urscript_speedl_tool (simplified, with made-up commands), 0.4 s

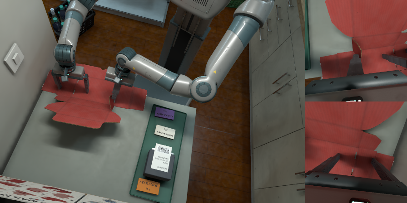R -250 1044 552, -1 100 -10, -100 0 9, 128. L -40 1001 502, -18 96 -23, -98 -15 15, 0. Base. Camera 1909, 14 89 43, 99 -15 0

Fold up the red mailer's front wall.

right: speedl(in_tool([0.000, 0.000, 0.000, 0.00, 0.00, 0.00]), a=5)
right: rq_move(0)
left: speedl(in_tool([-0.199, 0.016, -0.041, -0.03, 0.23, 0.00]), a=5)
left: rq_move(255)
set_base([0.000, 0.000, 0.000])
